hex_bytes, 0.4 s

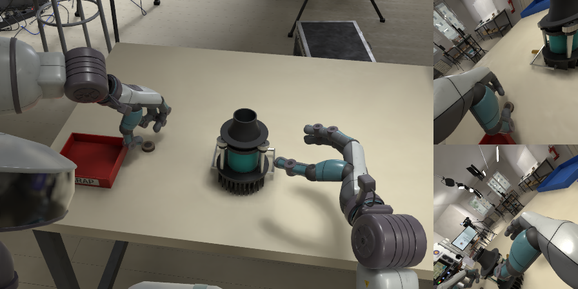R 158 589 653, -77 18 61, 62 -1 78, 84, tips 21 6 154, 30 110 155, 6 110 155. L -163 705 822, 0 100 -1, -60 0 -80, 23, tips 24 -28 133, 25 -89 135, 8 -55 93. Base. Camera 746, 0 66 75, 100 0 0

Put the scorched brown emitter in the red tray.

8008008008008008004B98008008008008008008008008007D37DD85C800800800CEC800800800800800800800800800800800800
